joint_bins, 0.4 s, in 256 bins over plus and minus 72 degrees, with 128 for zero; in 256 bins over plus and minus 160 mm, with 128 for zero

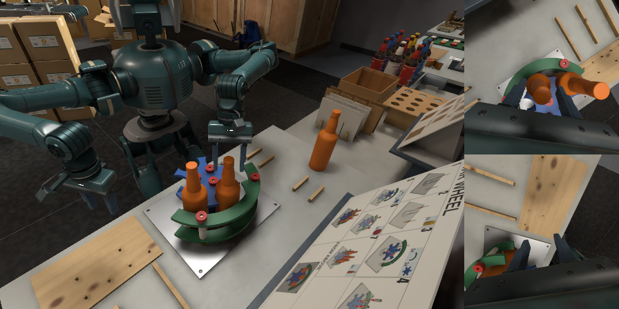R joints 129 65 -123 102 -74 90 85, 432 -361 214, -1 0 -100, -80 -60 1, 48. L joints 110 9 -97 74 -79 73 26, 547 -52 263, 28 -24 -93, -63 -77 1, 60. Torso joints 368. Base. Camera 919 -362 724, -57 49 -65, 63 78 3

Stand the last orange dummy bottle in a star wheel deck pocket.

128 128 128 128 128 128 128 111 132 130 130 129 130 132 128 138 128 128 128 128
